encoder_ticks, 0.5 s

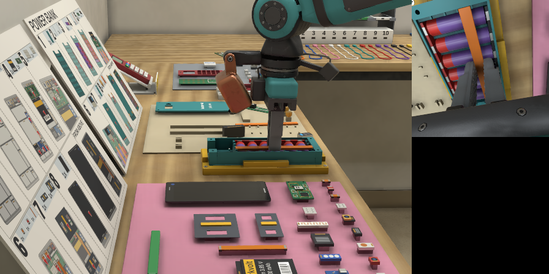R joints 18 6 103 0 70 -31, 680 -194 869, 3 0 -100, -23 97 -1, 11. Camera 605 818 1208, 18 -93 -31, -98 -19 1
2247,2117,3216,2053,2842,1695,11

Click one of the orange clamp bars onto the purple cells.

2247,2119,3216,2053,2845,1695,0
